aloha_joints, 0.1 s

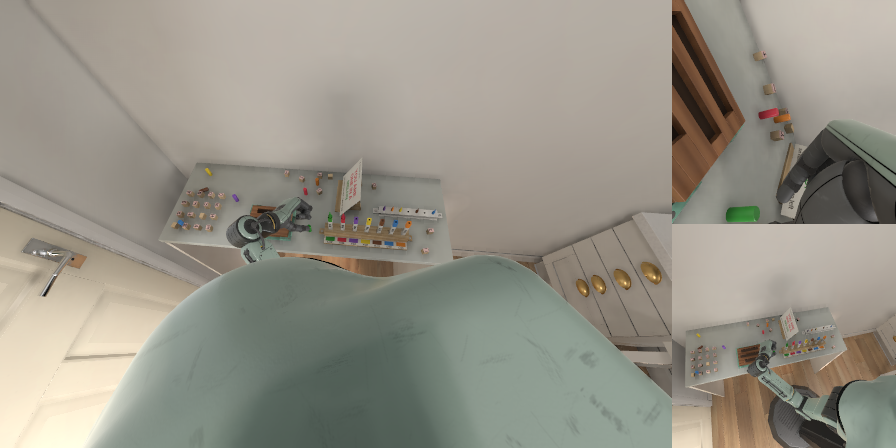R joints -4 -1 121 -53 -98 15, 462 -154 70, -30 -50 -82, 77 -63 10, 11, tips 19 35 149, 20 78 150, 8 53 89, -13 48 79. Torso joints 664. Base. Head -33 62. Camera 84 -35 775, 39 -25 -88, -54 -84 0
[-0.073, -0.021, 2.105, -0.922, -1.712, 0.256, 0.10, 0.019, 0.035, 0.149, 0.020, 0.078, 0.150, 0.008, 0.053, 0.089, -0.013, 0.048, 0.079, 0.664, 0.000, 0.000, 0.000, -0.576, 1.084]

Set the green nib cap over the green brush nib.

[-0.068, -0.034, 2.087, -0.914, -1.684, 0.272, 0.09, 0.019, 0.035, 0.149, 0.020, 0.078, 0.150, 0.007, 0.053, 0.089, -0.013, 0.048, 0.079, 0.664, 0.000, 0.000, 0.000, -0.575, 1.084]
